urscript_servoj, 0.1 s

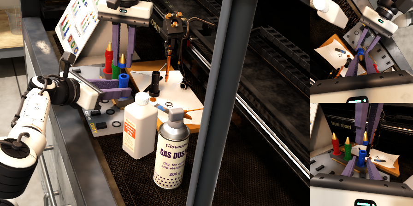R joints 68 4 -99 98 -5 -51 -96, 491 229 61, 66 68 -32, 72 -70 0, 42. L joints 124 39 -123 92 -64 81 125, 494 236 142, 0 -1 -100, -99 13 0, 24. Torso joints 283. Base. Camera 559 -793 726, 2 82 -57, 100 3 8
servoj([1.1916, 0.0699, -1.7304, 1.7027, -0.0792, -0.8872, -1.6784]) # right
rq_move(170) # right
servoj([2.1672, 0.6883, -2.1398, 1.5977, -1.1140, 1.4121, 2.1770]) # left
rq_move(207) # left
set_torso([0.283])
set_base([0.000, 0.000, 0.0000])

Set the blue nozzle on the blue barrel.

servoj([1.1883, 0.0462, -1.7292, 1.6489, -0.0796, -0.8562, -1.6764]) # right
servoj([2.1674, 0.6677, -2.1690, 1.5810, -1.1093, 1.3877, 2.4188]) # left
rq_move(226) # left
